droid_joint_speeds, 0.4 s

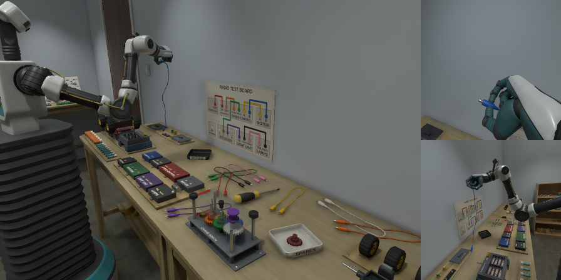R joints 57 29 108 42 -88 39, 603 -291 471, 47 50 -73, 88 -25 40, 0, tips 19 35 106, 21 56 108, 7 45 62, -10 43 56, -22 42 51. Torso joints 341. Base. Camera -439 -1449 533, 74 60 -31, 63 -78 -3

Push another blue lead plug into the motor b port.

[0.40, -0.18, -0.55, -0.05, -0.10, -1.43, 1.00, 0.005, 0.023, -0.016, 0.003, -0.020, -0.017, 0.000, 0.000, 0.000, 0.000, 0.000, 0.000, 0.000, 0.000, 0.000, 0.000, 0.000, 0.000, 0.000]
